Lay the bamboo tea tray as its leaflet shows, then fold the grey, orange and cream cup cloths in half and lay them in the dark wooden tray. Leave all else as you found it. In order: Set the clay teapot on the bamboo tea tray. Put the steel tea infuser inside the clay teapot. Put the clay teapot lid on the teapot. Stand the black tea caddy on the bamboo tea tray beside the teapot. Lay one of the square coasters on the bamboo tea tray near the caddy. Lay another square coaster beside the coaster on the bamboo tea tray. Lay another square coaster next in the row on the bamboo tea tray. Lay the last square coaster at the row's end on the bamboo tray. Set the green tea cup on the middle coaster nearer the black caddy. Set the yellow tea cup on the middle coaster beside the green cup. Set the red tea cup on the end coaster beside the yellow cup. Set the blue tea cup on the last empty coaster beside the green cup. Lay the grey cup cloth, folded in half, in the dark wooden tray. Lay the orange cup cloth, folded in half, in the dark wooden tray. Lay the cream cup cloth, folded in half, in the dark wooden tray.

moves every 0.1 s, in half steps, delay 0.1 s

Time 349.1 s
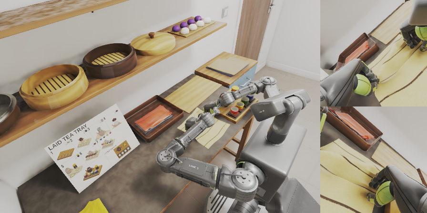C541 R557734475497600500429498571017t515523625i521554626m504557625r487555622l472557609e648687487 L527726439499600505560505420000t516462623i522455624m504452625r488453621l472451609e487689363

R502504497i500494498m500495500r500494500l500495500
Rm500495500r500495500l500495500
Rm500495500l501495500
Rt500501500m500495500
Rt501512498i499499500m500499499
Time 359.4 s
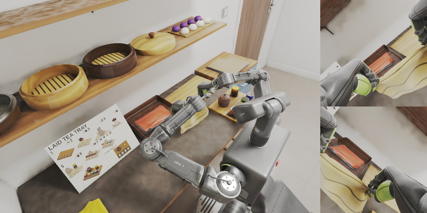C541 R542689472486598511428482567000t516536624i523548625m504546625r487547622l473549609e630671484 L507689438489598514562518423000t515462623i522455624m504452625r488453621l472451609e471665362

hold
hold
hold
hold
R494496499 L494498499
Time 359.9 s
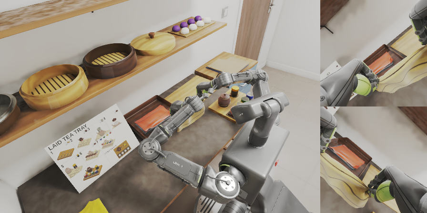C541 R541689472486598511428483567000t516536624i523548625m504546625r487547622l473549609e630671484 L505689438490598514562517423000t515462623i522455624m504452625r488453621l472451609e470665361

R489496499502500501500 L489496499502500501500
R488494500503500502500 L487494499503500502500
R486494501503500502500 L486494501
R483492502502500504500 L482494504502500504500
R479492504504500505500 L479492504504500505500
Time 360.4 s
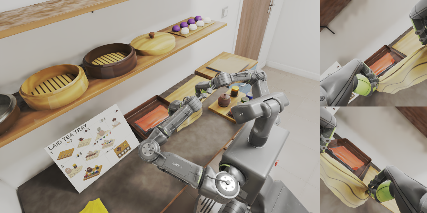C541 R538688473485598512428481567000t516536624i523548625m504546625r487547622l473549609e627671485 L502688439489598515562519424000t515462623i522455624m504452625r488453621l472451609e470666360

R475490504504500505500 L476490505505500503500
R470490504504500505500 L471490507505502503500
R469490506506500506500 L468490507506502506500
R466488508508500507500 L466488508508500507500
R462488511508502507500 L463488509508500507500
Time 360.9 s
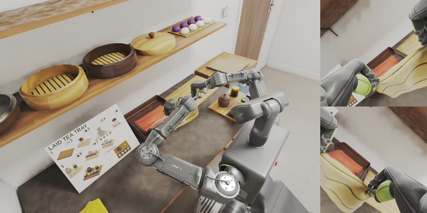C541 R530686475481597516429475566000t516536624i523548625m504546625r487547622l473549609e622670485 L495686442485597520560525424000t515462623i522455624m504452625r488453621l472451609e468667357

R457488510508502507500 L457490510508500507500
R455488511508500507500 L454490513508500507500
R454488513508500507500 L453490515508500507500
R450490515508500507500e466494499 L449492517508500507500e494506483
R444492517508500507500e464494498 L446492518508502507500e494504485
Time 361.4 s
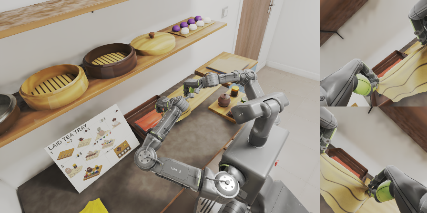C541 R518684479476594523432467565000t516536624i523548625m504546625r487547622l473549609e613670486 L483684446479594526559533426000t515462623i522455624m504452625r488453621l472451609e466669353

R443492520508500507500 L443492520506502506500
R443494520505500507500 L442496522506500506500
R442498522505500507500 L442498522508500507500
R443498523508500507500 L442498522508500507500
R444498526508502507500 L442498525507500504500
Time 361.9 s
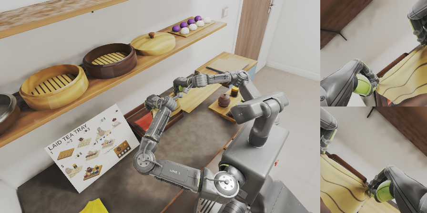C541 R502683486470591528434459563000t516536624i523548625m504546625r487547622l473549609e602670485 L467683453474591532556541428000t515462623i522455624m504452625r488453621l472451609e465672351

R446500527508502507500e461504492 L446500527507500504500
R447502529508500507500e465504492 L448504530508500507500e503508511
R447502532505500507500e465508492 L449504533508500507500
R451506534505500507500e470508492 L452504535506500506500
R454506536506500506500e468510491 L454508536506500506500
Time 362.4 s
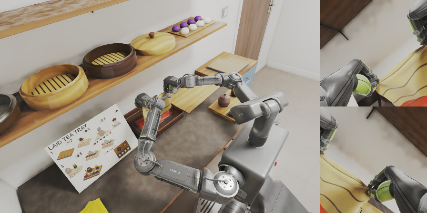C541 R486683494466588534436452560000t516536624i523548625m504546625r487547622l473549609e592671483 L451683462470588537554548431000t515462623i522455624m504452625r488453621l472451609e465674353

R459508536506500506500e468512491 L457510535506500506500
R462506534504500505500 L461508533504500505500
R466506531504500505500 L466506531504500505500
R470506529504500505500 L470504529507500504500
R471506527504500505500 L471506527505500503500
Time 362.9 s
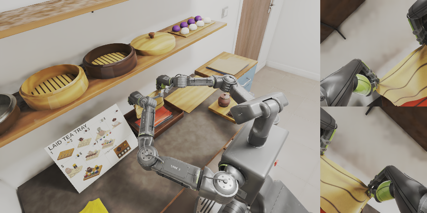C541 R475686504463585538438447558000t516536624i523548625m504546625r487547622l473549609e584674480 L439686472466585541551553432000t515462623i522455624m504452625r488453621l472451609e468677360

R473504524504500505500 L474506526505500503500
R477504521504500505500 L476504523
R479504520 L477504519502500504500
R481502517503500502500 L481502517502500504500
R485500514503500502500 L485502514502500504500
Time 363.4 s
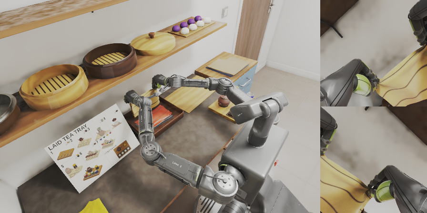C541 R467688512460583540440444556000t516536624i523548625m504546625r487547622l473549609e578676478 L431688479464583544550556434000t515462623i522455624m504452625r488453621l472451609e471679367

R486502513502500504500 L487502511
R490500510 L488502509502500501500
R492500507 L491500508
R493500505502500501500 L494500506502498501500
hold
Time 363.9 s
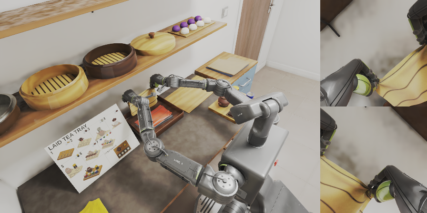C541 R463689516459581541441442555000t516536624i523548625m504546625r487547622l473549609e574677476 L427689483463582545549558435000t515462623i522455624m504452625r488453621l472451609e474679372

L501498498502500501500
hold
hold
hold
hold
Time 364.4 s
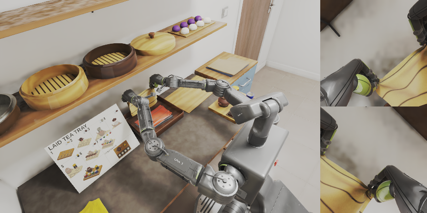C541 R463689516459581542441441555000t516536624i523548625m504546625r487547622l473549609e574678476 L427689484462581546549559436000t515462623i522455624m504452625r488453621l472451609e475679372

hold
hold
hold
hold
hold
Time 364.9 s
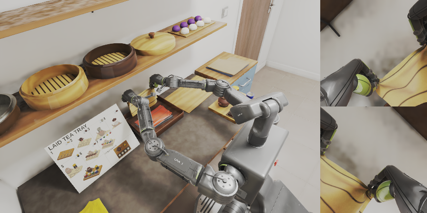C541 R463689516459581542441441555000t516536624i523548625m504546625r487547622l473549609e574678476 L427689484462581545549559436000t515462623i522455624m504452625r488453621l472451609e475679372

hold
hold
hold
hold
hold
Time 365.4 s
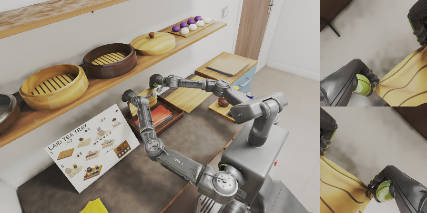C541 R463689516459581542441441555000t516536624i523548625m504546625r487547622l473549609e574678476 L427689484462581545549559436000t515462623i522455624m504452625r488453621l472451609e475679372

hold
hold
hold
hold
R501500498 L502502497
R499506497 L500506496
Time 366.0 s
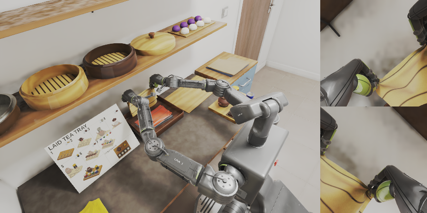C541 R463689516459581542441441555000t516536624i523548625m504546625r487547622l473549609e574678476 L427689484462581546549559436000t515462623i522455624m504452625r488453621l472451609e475679372

R499510497e497498498 L498510496498500499500
R498512496498500499500e498500496 L498512496
R498514496 L499516497
R498518495 L498518495
R498522495 L499520493498500499500
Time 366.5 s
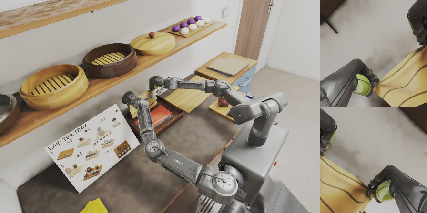C541 R462693516459581541440442555000t516536624i523548625m504546625r487547622l473549609e573678476 L426694483463581545549558435000t515462623i522455624m504452625r488453621l472451609e474681372

R500524491498500499500 L501524489e495508493
R506522485498500496500 L506524485498500496500e492506486
R515520481498500496500 L514520480498500496500
R519520479496500495500 L519518479498500496500
R520518477496500495500 L520518477495500497500
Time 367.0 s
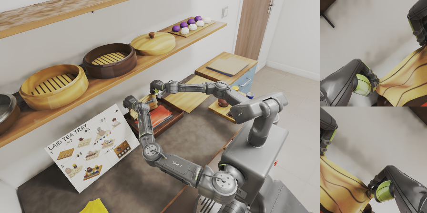C541 R463700513461583540439444557000t516536624i523548625m504546625r487547622l473549609e574681477 L427700480465583543551556434000t515462623i522455624m504452625r488453621l472451609e472684368

R520516477495500497500 L520518477495500497500
R521516480495500497500 L520516477496500495500
R520518477498500496500 L520516477
R520518477498500496500 L520516477498500496500
R520518477496500495500 L520518477496500495500
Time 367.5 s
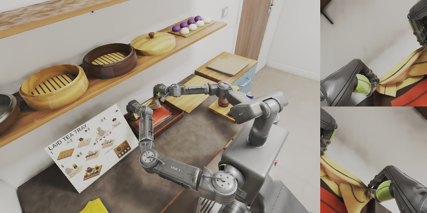C541 R469706507464586537438448559000t516536624i523548625m504546625r487547622l473549609e579684479 L433706474467586540552552432000t515462623i522455624m504452625r488453621l472451609e468687362

R521516480496500495500 L522516478495500497500
R521516480496500495500e515498506 L520516477495500497500
R520516477495500497500 L520516477496500495500e493500484
R520516477495500497500 L520518477496500495500
R520518477496500495500 L521516480
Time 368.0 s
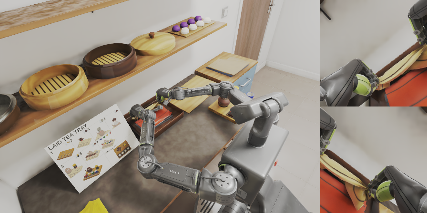C541 R474711501466588533436453561000t516536624i523548625m504546625r487547622l473549609e583685481 L438711468470588536554547430000t515462623i522455624m504452625r488453621l472451609e466689357

R520518477498500496500 L519518479497500498500
R520518477498500496500 L520516477496500495500
R521518480496500495500 L520516477496500495500
R521516480496500495500 L520516477496500495500
R520516477496500495500 L519516479495500497500
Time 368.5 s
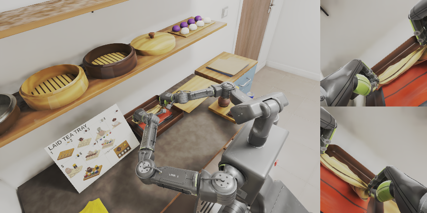C541 R479717495470590530434457562000t516536624i523548625m504546625r487547622l473549609e586687482 L443717462473590533556543429000t515462623i522455624m504452625r488453621l472451609e464691352

R520518477 L519516479495500497500
R521518480495500497500 L522518478496502495500
R519516479496500495500 L521516480
R518514480498500496500 L518514480497500498500
R518514480498500496500 L516514479495500497500
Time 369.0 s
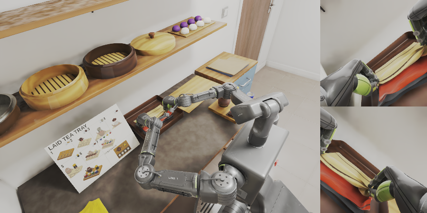C541 R484722489473592527433462564000t516536624i523548625m504546625r487547622l473549609e589689483 L448722456476592530556538427000t515462623i522455624m504452625r488453621l472451609e463693347

R516512484497500498500 L516512484498500496500
R513510485497500498500e506498501 L513510485499500497500e498500492
R511508488 L511508485498500499500
R509506489499500497500 L509506489498500499500
R508506491 L509506492497500498500
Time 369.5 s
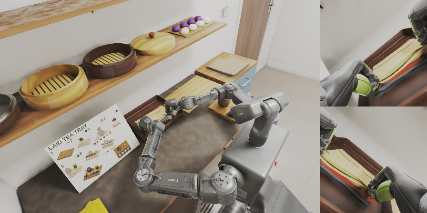C541 R488725485474593525432465565000t516536624i523548625m504546625r487547622l473549609e591690483 L452725452478594528557535426000t515462623i522455624m504452625r488453621l472451609e463694344

R507504492498500499500 L507504492
L505500496
hold
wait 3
L502496501
hold
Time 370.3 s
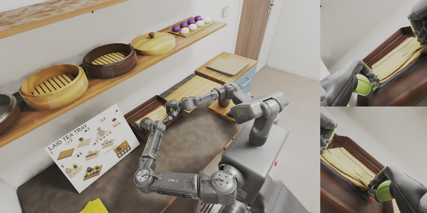C541 R489727484475594524432466565000t516536624i523548625m504546625r487547622l473549609e591691483 L453727451479594527558534426000t515462623i522455624m504452625r488453621l472451609e463694344

hold
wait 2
R502498497498500499500i497491496m500497498r500501500l500501500 Lt501487496i498507497r500499500l500499500
R502498497497500498500t500510497i498497498m500502499r500504500l499504500 L501498498498500496500t501493498i498501499m500499499r500495501l499495500
R501496498498500496500t500500499i499508501m500512501r500511500l498512501 L502498497496500495500t500502500i499489501m500490500r500489501l499487501
R501494498496500495500t499499500i499508500m500511500r500511501l500509500 L504496498496500495500t500503501r500489501l500490500
